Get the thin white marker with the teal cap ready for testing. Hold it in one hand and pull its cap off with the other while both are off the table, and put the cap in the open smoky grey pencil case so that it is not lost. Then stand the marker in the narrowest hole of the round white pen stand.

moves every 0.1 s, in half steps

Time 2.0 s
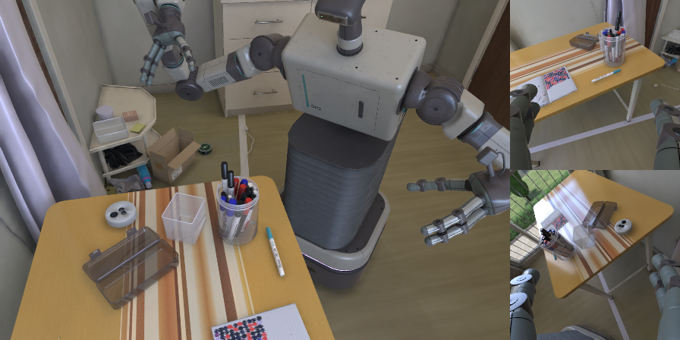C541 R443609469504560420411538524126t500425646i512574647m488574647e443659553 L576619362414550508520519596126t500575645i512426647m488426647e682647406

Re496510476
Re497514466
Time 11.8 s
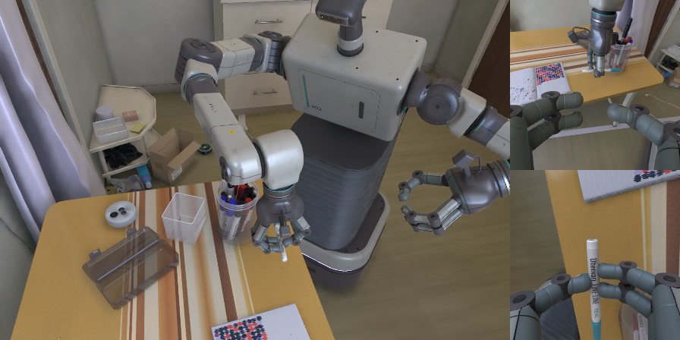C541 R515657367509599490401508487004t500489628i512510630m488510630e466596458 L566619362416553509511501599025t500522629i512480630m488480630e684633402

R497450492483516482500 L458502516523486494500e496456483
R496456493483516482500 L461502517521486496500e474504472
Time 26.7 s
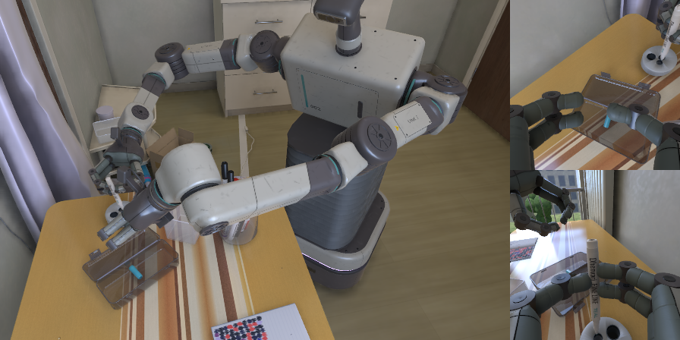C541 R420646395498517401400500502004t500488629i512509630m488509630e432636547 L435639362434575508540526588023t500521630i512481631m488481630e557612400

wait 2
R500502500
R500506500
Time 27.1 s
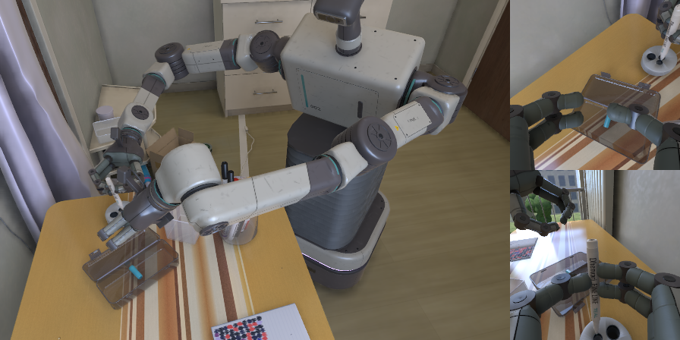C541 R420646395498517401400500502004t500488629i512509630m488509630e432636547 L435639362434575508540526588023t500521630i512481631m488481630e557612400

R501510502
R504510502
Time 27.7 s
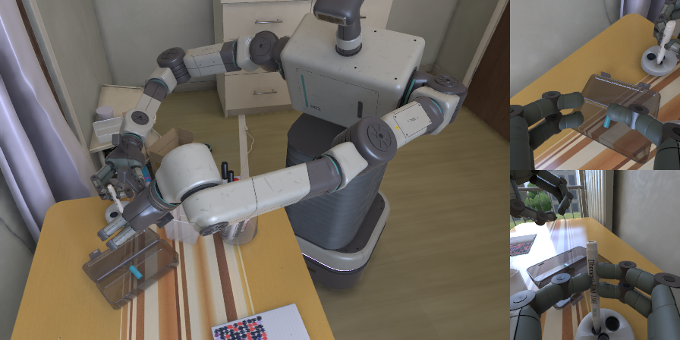C541 R420651395498517401400500502004t500488629i512509630m488509630e433640547 L435639362434575508540526588023t500521630i512481631m488481630e557612400

R504504502
R504504502
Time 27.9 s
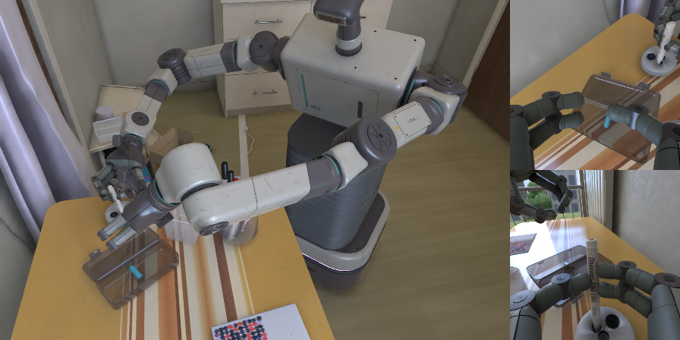C541 R420652396498517401400500502004t500488629i512509630m488509630e433641548 L435639362434575508540526588023t500521630i512481631m488481630e557612400

hold
R503498501e503518491
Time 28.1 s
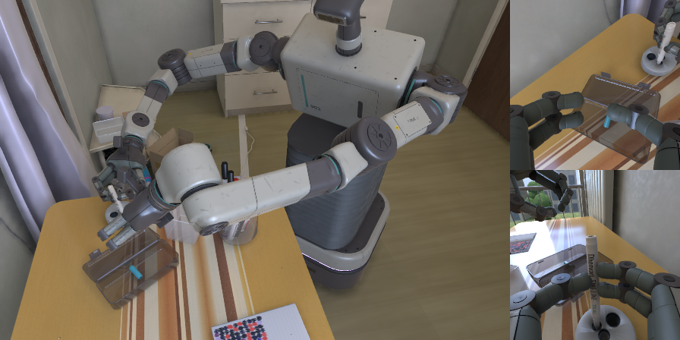C541 R420652396498517401400500502004t500488629i512509630m488509630e434642548 L435639362434575508540526588023t500521630i512481631m488481630e557612400

R503498501
hold
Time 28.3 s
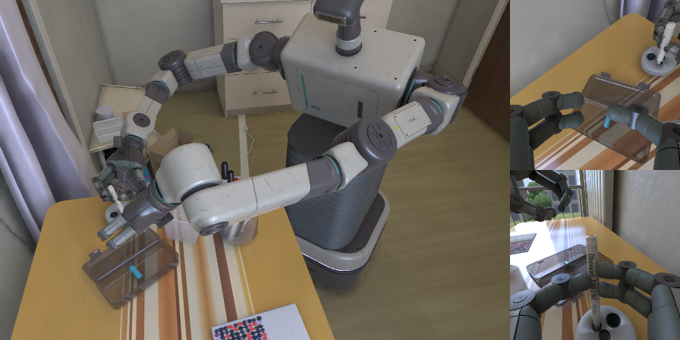C541 R420652396498517401400500502004t500488629i512509630m488509630e434643548 L435639362434575508540526588023t500521630i512481631m488481630e557612400

R501496502
hold
hold
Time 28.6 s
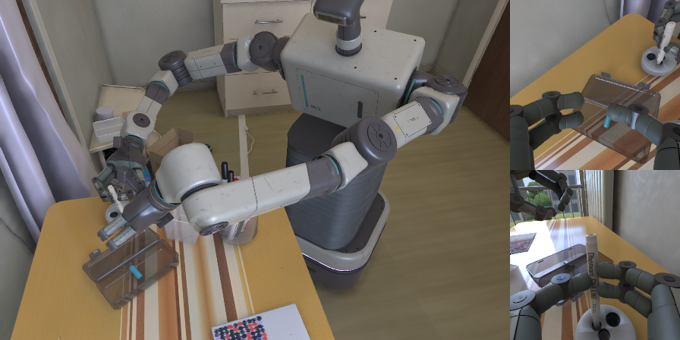C541 R420653396498517401400500502004t500488629i512509630m488509630e434643548 L435639362434575508540526588023t500521630i512481631m488481630e557612400

hold
hold
R501496502
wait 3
R502494503
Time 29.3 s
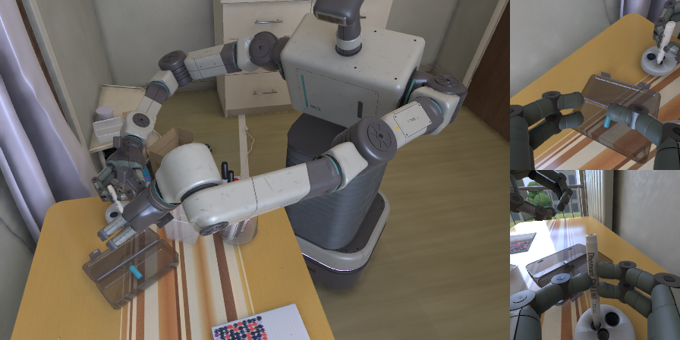C541 R420653396498517401400500502004t500488629i512509630m488509630e434643548 L435639362434575508540526588023t500521630i512481631m488481630e557612400

R503492505499500498500
hold
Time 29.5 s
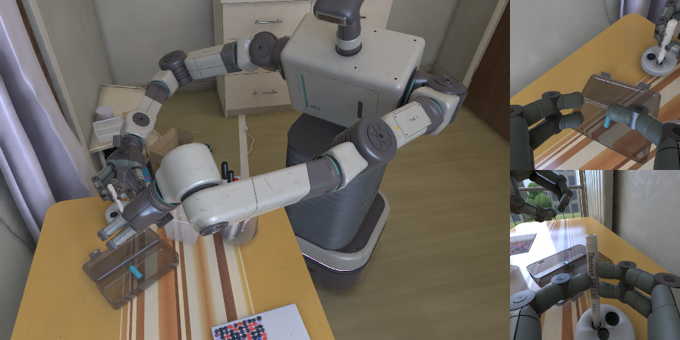C541 R420652396498517401400501502004t500488629i512509630m488509630e434643548 L435639362434575508540526588023t500521630i512481631m488481630e557612400

R504496502
R504500502
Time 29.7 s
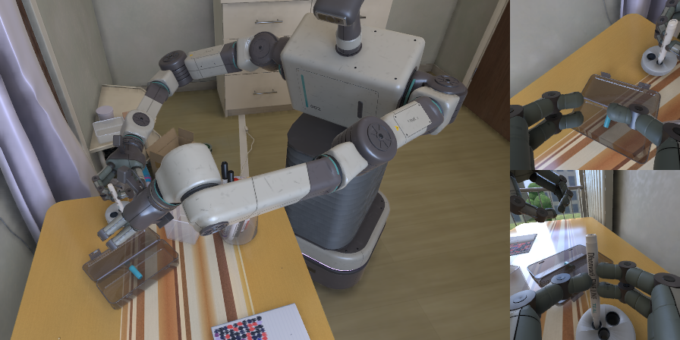C541 R420652396498517401400501502004t500488629i512509630m488509630e434643548 L435639362434575508540526588023t500521630i512481631m488481630e557612400

R502502503
hold
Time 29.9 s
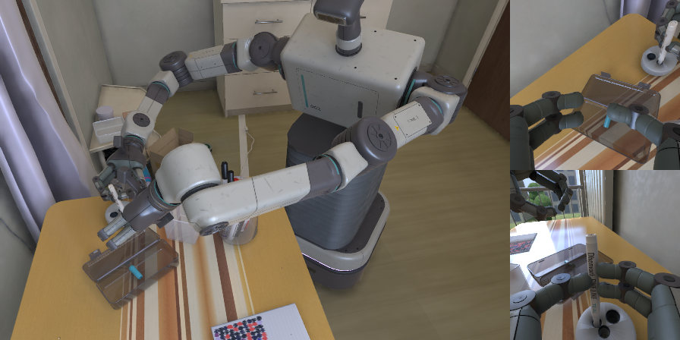C541 R420653397498517401400501502004t500488629i512509630m488509630e434644548 L435639362434575508540526588023t500521630i512481631m488481630e557612400

R503500501
R503498501
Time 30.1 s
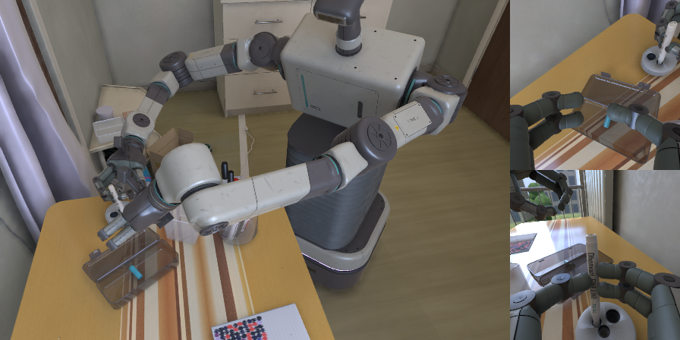C541 R420653397498517401400501502004t500488629i512509630m488509630e434644548 L435639362434575508540526588023t500521630i512481631m488481630e557612400

hold
hold
hold
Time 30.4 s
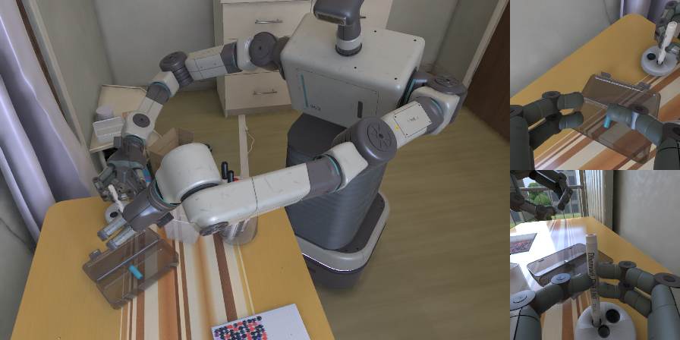C541 R420653397498517401400501502004t500488629i512509630m488509630e435644548 L435639362434575508540526588023t500521630i512481631m488481630e557612400

R506498494509500499500
R505500489518500498500
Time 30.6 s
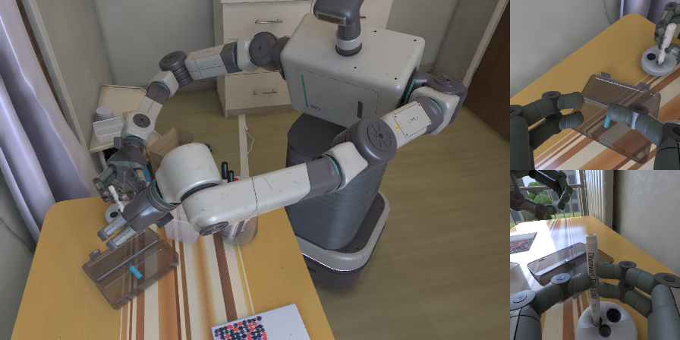C541 R421654396499519402400501502004t500488629i512509630m488509630e433642548 L435639362434575508540526588023t500521630i512481631m488481630e557612400

R498496489521500498500t500510493i500492495m500492495e479446473
R497500495514500500500t500504498i500497499m500497499
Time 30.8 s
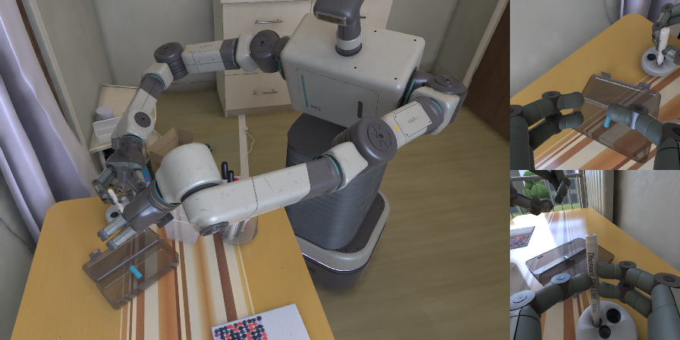C541 R421654395499524403400502502004t500488629i512509630m488509630e431634546 L435639361434575508540526588023t500521630i512481631m488481630e557612400

Rt500499500i500501500m500501500
hold
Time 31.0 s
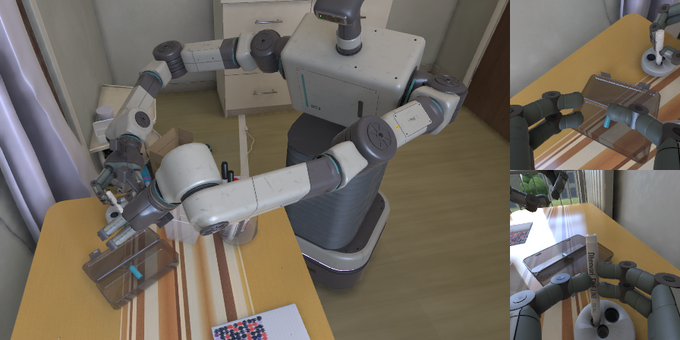C541 R420654395499528404400501502005t500488629i512510630m488509630e431633545 L435639362434575508540526588023t500521630i512481631m488481630e557612400

Rt500498500i500502500m500502500
Rt500497500i500503500m500503500
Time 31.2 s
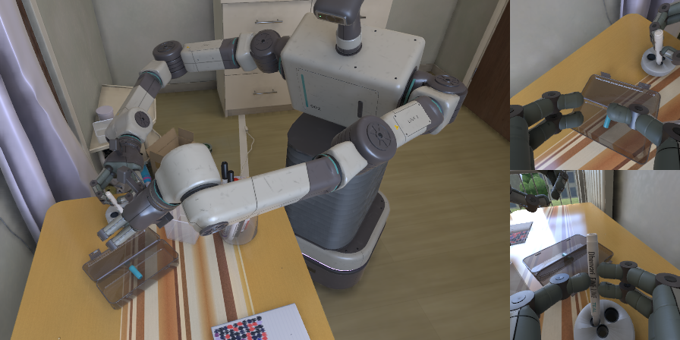C541 R420654395499529404400501502007t500487629i512511630m488510630e431633545 L435639362434575508540526588023t500521630i512481631m488481630e557612400

Rt500494500i500506500m500506500
Rt500493500i500508500m500508500
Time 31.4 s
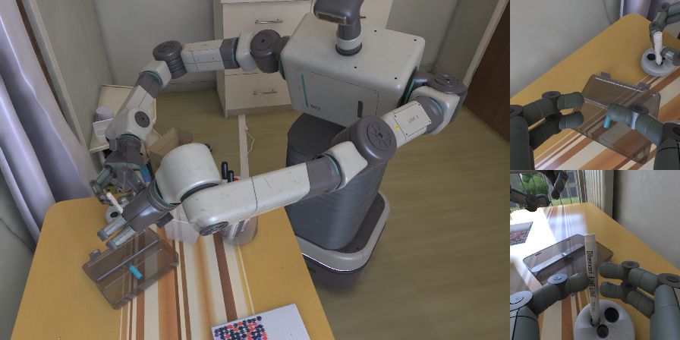C541 R420654395499529404400501502012t500484630i512513630m488513630e431633545 L435639362434575508540526588023t500521630i512481631m488481630e557612400

Ri500507500m500507500
hold
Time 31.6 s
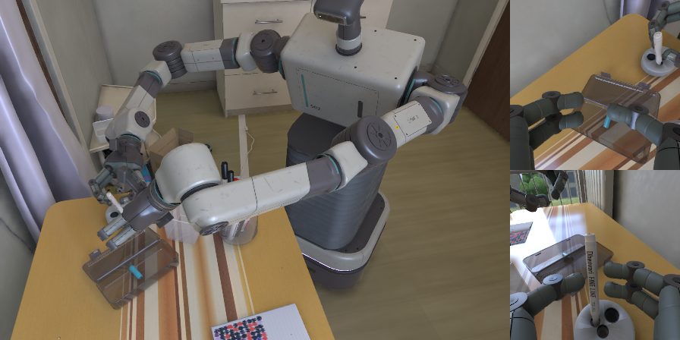C541 R420654395499529404400501502021t500480630i512518630m488518630e431633545 L435639362434575508540526588023t500521630i512481631m488481630e557612400

hold
hold
R504494502t500498500i500502500m500502500
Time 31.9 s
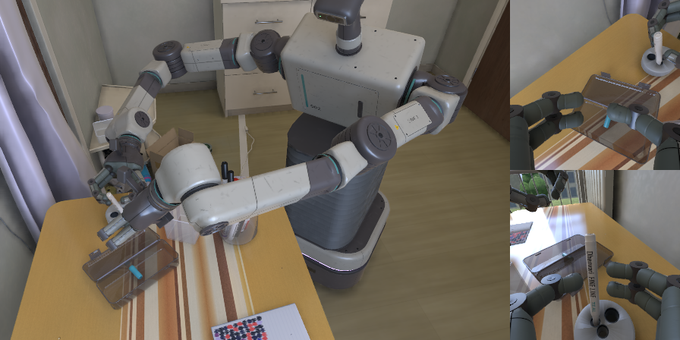C541 R420654395499529404400501502024t500479629i512520631m488520630e431633545 L435639362434575508540526588023t500521630i512481631m488481630e557612400

R504492509t500493500i500507500m500507500
R504490517t500490501i500510500m500510500
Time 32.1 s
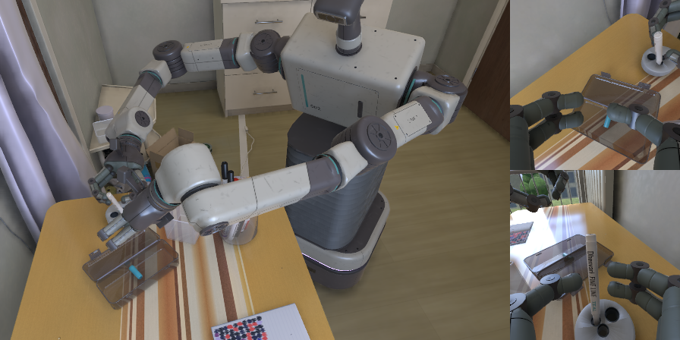C541 R420654395499529404400502502028t500477629i512522631m488521630e431633546 L435639361434575508540526588023t500521630i512481631m488481630e557612400

R503484527
R503476537
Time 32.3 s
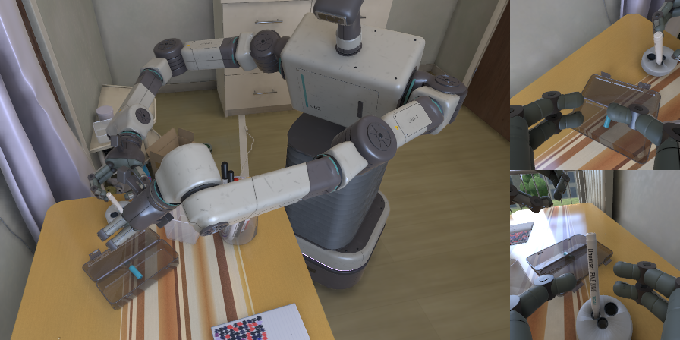C541 R420653398499529404400501502040t500471630i512528631m488528630e431632548 L435639361434575508540526588023t500521630i512481631m488481630e557612400

R502464547
R504454553t500499499
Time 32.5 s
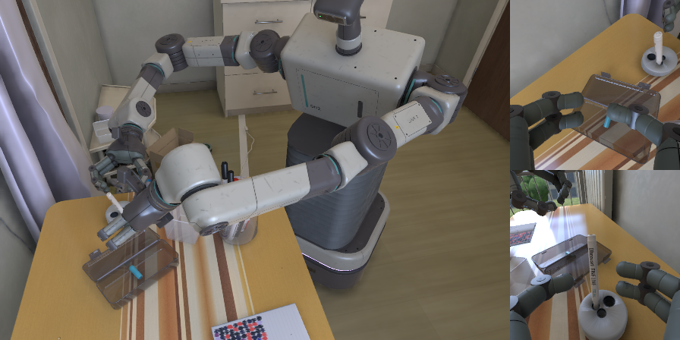C541 R420651401499529404400501502043t500469630i512529631m488529630e432629553 L435639362434575508540526588023t500521630i512481631m488481630e557612400

R506450549t500500499
R504450543
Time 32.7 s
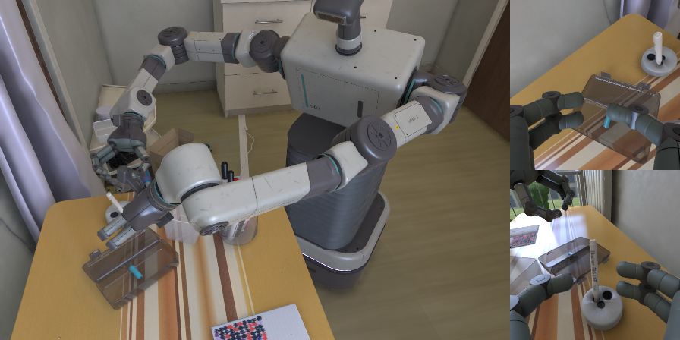C541 R420645408498528404400501502044t500469630i512530631m488530630e434625559 L435639362434575508540526588023t500521630i512481631m488481630e557612400

R504462531
R503472522
